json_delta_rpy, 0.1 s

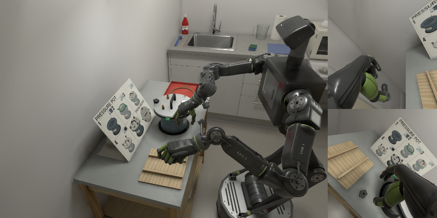R 516 80 167, 0 0 -100, 100 2 0, 56, tips 15 12 125, 24 82 126, 7 82 125, -10 40 66, -21 39 60. L 594 384 219, 44 7 -89, -88 -14 -45, 24, tips 17 -20 106, 17 -74 108, 6 -44 74, -10 -40 66, -22 -39 59. Base. Camera 543 979 910, 7 -81 -59, -100 -5 -5

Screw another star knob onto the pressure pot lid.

{"right": {"position": {"x": -0.6, "y": 0.4, "z": -22.9}, "rotation": {"roll": 0.2, "pitch": 0.2, "yaw": 0.6}}}
